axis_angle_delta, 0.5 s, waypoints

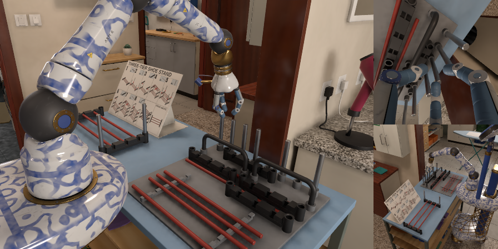R 646 1 1009, 23 0 -97, 97 0 23, 30, tips 0 -23 147, 19 11 147, -20 11 147. Base. Camera -108 -603 1366, 62 67 -40, 74 -67 2

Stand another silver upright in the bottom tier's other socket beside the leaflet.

position: 4.0 -10.9 -3.2; rotation: -0.18 -0.98 0.05 3.1; gripper: 3.0; thumb: 0.0 0.0 0.0; index: 0.0 0.0 0.0; middle: 0.0 0.0 0.0
base: 0.0 0.0 0.0
